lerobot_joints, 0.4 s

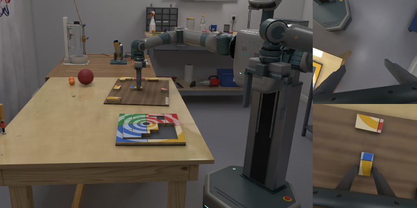R joints 85 98 -93 102 -91 82 42, 383 -678 43, 0 0 -100, -61 -79 0, 53. L joints 111 58 -94 91 101 -103 34, 603 425 259, 0 0 -100, 0 100 0, 128. Torso joints 593. Base. Camera 1484 1032 620, -56 -76 -33, -81 58 2
{"right_j1.pos": 84.8, "right_j2.pos": 97.5, "right_j3.pos": -92.7, "right_j4.pos": 101.6, "right_j5.pos": -91.0, "right_j6.pos": 82.2, "right_j7.pos": 41.8, "right_grip.pos": 41, "left_j1.pos": 110.6, "left_j2.pos": 57.5, "left_j3.pos": -94.2, "left_j4.pos": 90.9, "left_j5.pos": 101.4, "left_j6.pos": -103.0, "left_j7.pos": 34.3, "left_grip.pos": 100, "t1.pos": 593.2, "forward.pos": 0.0, "left.pos": 0.0, "turn_left.pos": 0.0}

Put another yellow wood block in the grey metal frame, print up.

{"right_j1.pos": 84.0, "right_j2.pos": 97.3, "right_j3.pos": -93.3, "right_j4.pos": 101.5, "right_j5.pos": -91.1, "right_j6.pos": 80.9, "right_j7.pos": 41.9, "right_grip.pos": 20, "left_j1.pos": 110.6, "left_j2.pos": 57.5, "left_j3.pos": -94.2, "left_j4.pos": 90.9, "left_j5.pos": 101.4, "left_j6.pos": -103.0, "left_j7.pos": 34.3, "left_grip.pos": 100, "t1.pos": 593.2, "forward.pos": 0.0, "left.pos": 0.0, "turn_left.pos": 0.0}
